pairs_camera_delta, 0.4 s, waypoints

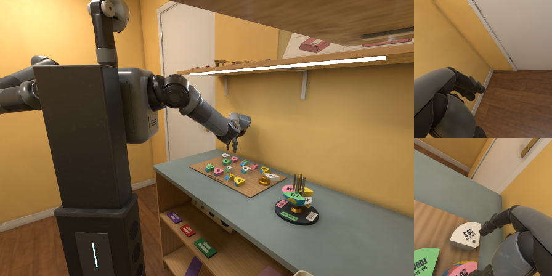R 170 76 1341, 0 98 17, -36 -16 92, 87, tips 17 21 123, 28 96 125, 6 153 101, -17 98 121. L -755 -190 1122, 2 97 25, -6 25 -97, 96, tips 17 13 122, 29 -106 123, 6 -107 125, -18 -107 121. Base. Camera 495, -1 -97 -25

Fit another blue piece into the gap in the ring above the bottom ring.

R: position x=-13 y=+4 z=+33 rotation rx=+0.2 ry=-7.8 rz=-2.0 grip=+1 thumb thumb_x=+0 thumb_y=-1 thumb_z=+0 index index_x=+0 index_y=+0 index_z=+0 middle middle_x=+0 middle_y=+0 middle_z=+0 ring ring_x=+0 ring_y=+0 ring_z=+0 | L: position x=+0 y=+0 z=+0 rotation rx=+0.0 ry=+0.0 rz=+0.0 | base forward=+0 left=+0 turn_left=+0.0
